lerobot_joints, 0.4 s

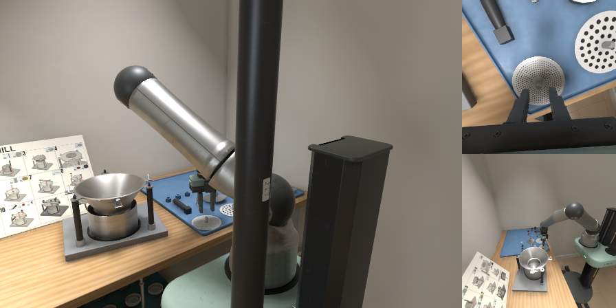R joints -30 55 -64 121 67 53 -54, 445 -146 66, 0 0 -100, -36 -93 0, 30. Torso joints 590. Base. Camera -353 437 567, 72 -63 -29, -65 -76 2
{"j1.pos": -29.9, "j2.pos": 54.6, "j3.pos": -63.7, "j4.pos": 121.0, "j5.pos": 66.8, "j6.pos": 52.6, "j7.pos": -53.8, "grip.pos": 28, "t1.pos": 589.8, "forward.pos": 0.0, "left.pos": 0.0, "turn_left.pos": 0.0}

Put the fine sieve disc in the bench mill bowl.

{"j1.pos": -27.2, "j2.pos": 57.9, "j3.pos": -59.2, "j4.pos": 120.5, "j5.pos": 72.0, "j6.pos": 49.9, "j7.pos": -56.8, "grip.pos": 28, "t1.pos": 589.1, "forward.pos": 0.0, "left.pos": 0.2, "turn_left.pos": 0.0}
